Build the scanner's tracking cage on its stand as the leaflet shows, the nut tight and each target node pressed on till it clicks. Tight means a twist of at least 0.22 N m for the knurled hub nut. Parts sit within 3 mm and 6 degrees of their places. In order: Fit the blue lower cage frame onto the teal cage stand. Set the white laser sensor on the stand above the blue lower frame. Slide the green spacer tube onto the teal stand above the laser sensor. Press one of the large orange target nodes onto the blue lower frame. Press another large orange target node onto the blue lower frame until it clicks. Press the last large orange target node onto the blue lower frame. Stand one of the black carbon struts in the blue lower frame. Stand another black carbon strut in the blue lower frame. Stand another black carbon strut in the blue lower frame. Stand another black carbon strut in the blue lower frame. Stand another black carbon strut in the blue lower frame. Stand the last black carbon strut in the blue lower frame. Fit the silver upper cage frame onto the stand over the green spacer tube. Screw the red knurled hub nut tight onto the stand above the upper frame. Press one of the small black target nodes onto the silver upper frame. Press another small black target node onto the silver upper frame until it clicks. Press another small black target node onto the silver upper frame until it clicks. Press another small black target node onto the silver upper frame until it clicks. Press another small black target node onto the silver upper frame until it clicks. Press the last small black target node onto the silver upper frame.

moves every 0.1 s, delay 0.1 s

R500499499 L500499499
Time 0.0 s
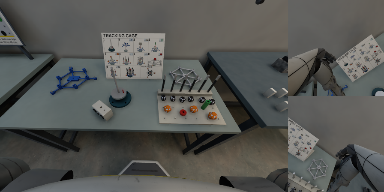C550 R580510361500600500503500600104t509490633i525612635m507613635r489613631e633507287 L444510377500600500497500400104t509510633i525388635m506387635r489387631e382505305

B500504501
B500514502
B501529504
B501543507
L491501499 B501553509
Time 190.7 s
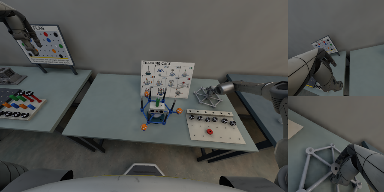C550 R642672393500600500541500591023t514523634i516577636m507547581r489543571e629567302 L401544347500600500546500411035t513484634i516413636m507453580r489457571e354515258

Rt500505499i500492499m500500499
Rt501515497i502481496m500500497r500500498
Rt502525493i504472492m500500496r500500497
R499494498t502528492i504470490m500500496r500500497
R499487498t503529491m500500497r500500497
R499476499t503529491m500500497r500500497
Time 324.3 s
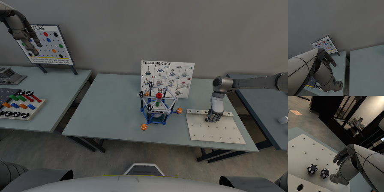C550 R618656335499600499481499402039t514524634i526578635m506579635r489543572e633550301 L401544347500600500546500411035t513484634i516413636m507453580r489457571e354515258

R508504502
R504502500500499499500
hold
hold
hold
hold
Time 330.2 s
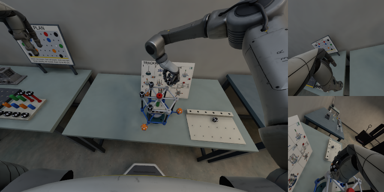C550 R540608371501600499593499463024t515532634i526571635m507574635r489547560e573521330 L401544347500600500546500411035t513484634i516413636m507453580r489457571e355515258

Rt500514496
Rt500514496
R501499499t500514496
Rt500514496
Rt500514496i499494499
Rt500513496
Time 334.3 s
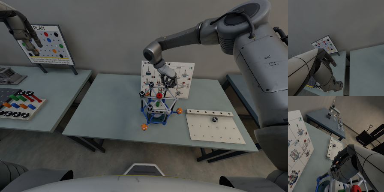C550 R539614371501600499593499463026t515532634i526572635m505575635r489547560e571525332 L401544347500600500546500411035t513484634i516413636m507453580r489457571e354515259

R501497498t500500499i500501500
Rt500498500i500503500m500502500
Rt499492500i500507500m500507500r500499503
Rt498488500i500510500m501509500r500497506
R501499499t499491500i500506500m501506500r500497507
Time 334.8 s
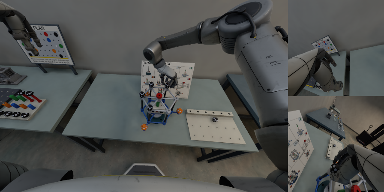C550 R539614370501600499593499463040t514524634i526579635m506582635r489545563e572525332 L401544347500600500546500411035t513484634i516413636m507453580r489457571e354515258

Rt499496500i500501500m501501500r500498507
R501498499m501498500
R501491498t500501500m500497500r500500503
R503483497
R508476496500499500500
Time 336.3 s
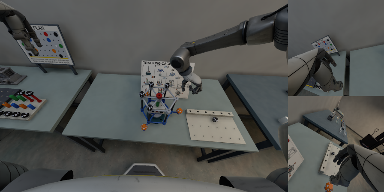C550 R576619357500600499596499472044t514521634i526580635m506581635r489543571e603519320 L401544347500600500546500411035t513484634i516413636m507453580r489457571e354515258

R544529484500497500500
R545529483500497500500
R544529483500497500500e523511488
R544529483501497500500
R544528484501497500500
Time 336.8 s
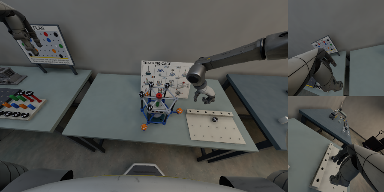C550 R599635349500600500598500478044t514521634i526580635m506581635r489543571e617525313 L401544347500600500546500411035t513484634i516413636m507453580r489457571e354515258

R544528484500497500500e525518484
R544529484500497500500e527523482
R544529483501497500500
R543528483501497500500
R538525486
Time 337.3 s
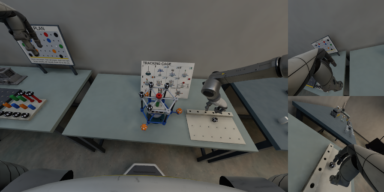C550 R621651341500600500599500483044t514521634i526580635m506581635r489543571e629534303 L401544347500600500546500411035t513484634i516413636m507453580r489457571e354515258

R532520488500498499500e513515488
R523514491501498499500e512513488
R514509494e508511492
R506504497e504506496
R503501498500500500500
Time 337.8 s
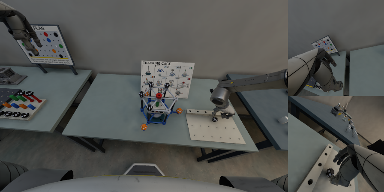C550 R632658337500600500599500486044t514521634i526580635m506581635r489543571e635539298 L401544347500600500546500411035t513484634i516413636m507453580r489457571e354515259

hold
hold
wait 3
R498499499
hold
hold
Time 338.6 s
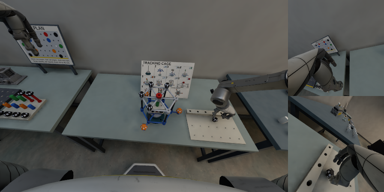C550 R632658337500600500599500486044t514521634i526580635m506581635r489543571e635539298 L401544347500600500546500411035t513484634i516413636m507453580r489457571e354515259

hold
R500506499
R499513499
R499519498
R499520499
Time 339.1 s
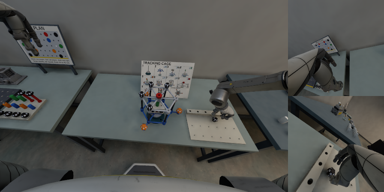C550 R632661337500600500599500486044t514521634i526580635m506581635r489543571e634543300 L401544347500600500546500411035t513484634i516413636m507453580r489457571e354515259

R500517498
R500510499
R500505499
R500502499
hold
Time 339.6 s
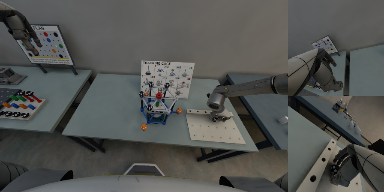C550 R632668337500600500599500486044t514521634i526580635m506581635r489543571e633547301 L401544347500600500546500411035t513484634i516413636m507453580r489457571e354515259

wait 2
Rt500502500i500497500m500497500
Rt501503500i500495500m500496500
Rm500496500
Rt500503500i500495500m500496500
Ri500496500m500496500
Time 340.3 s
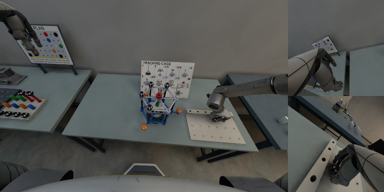C550 R632668337500600500599500486037t514524634i526576635m506577635r489543571e633547301 L401544347500600500546500411035t513484634i516413636m507453580r489457571e354515259

Rt500503500i500495500m500496500
Rt500503500i500495500m500496500
Rt500503500i500495500m500496500
Rt500503500i500495500m500496500
Rt500499500i500495500m500501500
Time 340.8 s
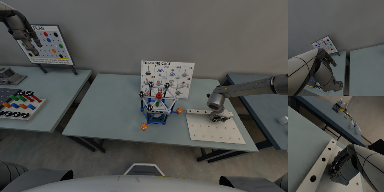C550 R632668337500600500599500486027t515527634i526568635m506571635r489543571e633547301 L401544347500600500546500411035t513484634i516413636m507453580r489457571e354515259

Rt500501500i500499500m500499500
Rt500507499i499498499m500497499r500500499
Rt501512498i499497499m500495499r500500497
Rt501509499m500496499
R500495499t501509498m500495498r500500497
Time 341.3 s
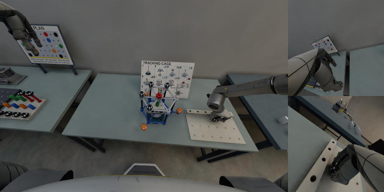C550 R632668337500600500599500486025t515528634i525567636m506571635r489544569e633547301 L401544347500600500546500411035t513484634i516413636m507453580r489457571e354515259

R499487499t500509498i499496498r500500497
R492476499t501511498i499493498m500493498r500500497
R481467497500501500500t501511497r500501497
R470463495500502500500t501512497m500493498r500501497
R460464494500503500500t501514496m500492497r500501497e492479507
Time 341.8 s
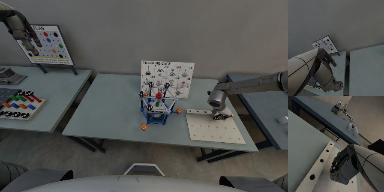C550 R627658336500600500599500485024t515528634i525566635m507570635r489544564e633539299 L401544347500600500546500411035t513484634i516413636m507453580r489457571e354515259

R455466494499503500500t501515496i499493498r500501497e487482512
R452467494499503500500t501515496e485485514
R451469493499504500500t501515497r500501499e482488516
R451470493500504500500t501515497r500501499
R450471493499504500500t501515497
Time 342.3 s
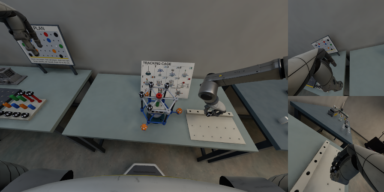C550 R603641334501600501598500479023t515528634i526566635m507570635r489546561e626530306 L401544347500600500546500411035t513484634i516413636m507453580r489457571e354515259

R450470493499504501500t501515496
R450471493499503501500t501515496
R450471493499503501500t501515496
R450471494500504500500t501515496e468489521
R450471493500504500500t501515496e466488520
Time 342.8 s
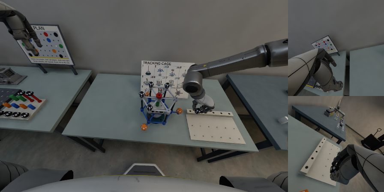C550 R578625331500600500596500473023t515528634i526566635m507570635r489546560e614525315 L401544347500600500546500411035t513484634i516413636m507453580r489457571e354515259

R450471493499504500500t501515496e465489519
R451472493499504501500t501515496
R452474493500503501500t501515496
R454476493500503501500t501515496
R456480494499503501500t501515496
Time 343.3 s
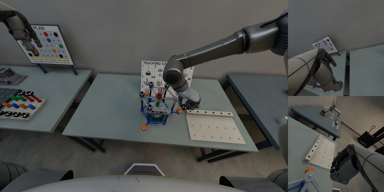C550 R553611328501600501594500467023t515528634i526566635m507570635r489546560e596520323 L401544347500600500546500411035t513484634i516413636m507453580r489457571e354515258

R460486494499503501500t501515496
R468494495t501515496
R480501496500502500500t501515496
R491506497t501515496
R498505498t501515496
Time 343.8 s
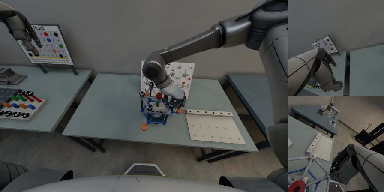C550 R537607326501600500593499463023t515528634i526566635m507570635r489546560e584521328 L401544347500600500546500411035t513484634i516413636m507453580r489457571e355515259

R501502499500500501500t501515496
Rt501515496
R501500499t501515496
Rt501515496
Rt501515496
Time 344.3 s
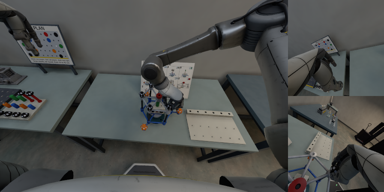C550 R536609326500600500593500463023t515528634i526566635m507570635r489546560e584521328 L401544347500600500546500411035t513484634i516413636m507453580r489457571e354515259

Rt501515496i499494498
Rt501515496
R502499498t501515496
Rt501515496
R502500499t501515496
Rt501515496e498498500
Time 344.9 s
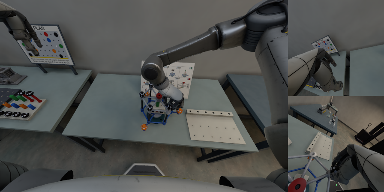C550 R536609326500600500593500463023t515528634i526566635m507570635r489546560e585521328 L401544347500600500546500411035t513484634i516413636m507453580r489457571e354515259

Rt501515496
Rt501515496
R501502497500501501500t501515496
R501505497499501501500t501515496
R502507497t501515496
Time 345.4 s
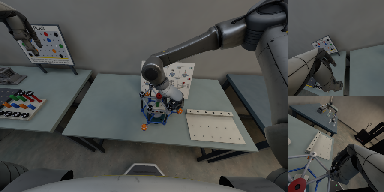C550 R536610325500600499593500462023t515528634i526566635m507570635r489546560e585521328 L401544347500600500546500411035t513484634i516413636m507453580r489457571e354515259

R501507498t501515496
R501505499t501515496
R501503499t501515496
R501501499t501515496
Rt501515496
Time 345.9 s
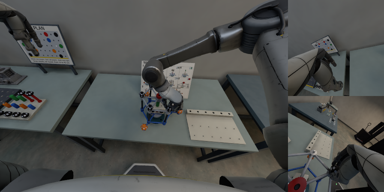C550 R536613325500600499593500462023t515528634i526566635m507570635r489546560e584523329 L401544347500600500546500411035t513484634i516413636m507453580r489457571e354515259

Rt501515496
Rt501515496
R501500499t502519495i498492498m499489496r500500501
R501502499t503533488i497485495m499483493
R501505499t505544480i496479491m499477489
R501506499t505544480
R501506498t505544479i497478491m499476489
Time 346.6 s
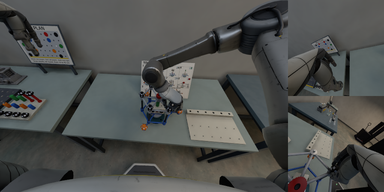C550 R536614325500600499592500462021t515530634i525565635m507570635r489546561e584524329 L401544347500600500546500411035t513484634i516413636m507453580r489457571e354515259

R501508498t505544479i497478491m499476488r500500499
R501510499t505544479i496479491
R502510499t506544479i494480491m498476489
R502510499t506544480
Rt506544479
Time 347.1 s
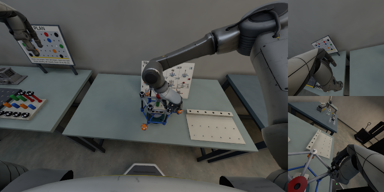C550 R536614326500600499592500461020t515530634i529563635m511570635r489546560e584525330 L401544347500600500546500411035t513484634i516413636m507453580r489457571e355515260

R502510500t506544479
Rt506544479
Rt506544479
Rt504534487i494485494m495481493
R502507500t501512497i498495498m498494498
R502503499t500499500i501500500m501500500
R501501499i501500500m501501500
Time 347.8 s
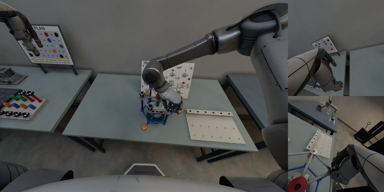C550 R537614326499600499592500461022t515529634i528563635m510571635r489546560e585525330 L401544347500600500546500411035t513484634i516413636m507453580r489457571e355515260

R501498499i500501500m501500500
Rt500501500i500502500m501500500
R501497498t500498500i500503500m501502500
Rt499495499i500509500m500506499r500499503
Rt499492499i499514500m497510499r500498506
